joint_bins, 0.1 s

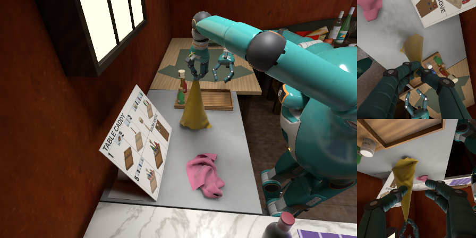R joints 1 86 12 111 130 -63 -152, 391 -315 196, 23 74 -64, -95 30 0, 34, tips 0 -27 145, 12 25 146, -12 25 146. L joints 129 27 -91 64 -58 76 26, 514 -108 310, 8 -22 -97, 80 -57 19, 0, tips 0 6 146, 12 0 146, -12 -4 148. Torso joints 464. Base. Camera 484 718 711, 11 -78 -61, -99 -11 -4

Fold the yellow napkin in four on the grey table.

129 128 127 128 128 128 128 70 128 128 128 128 128 128 128 128 128 127 129 130 131 127 130 115 0 128 128 128 128 128 128 128 128 128 128 128 128 128
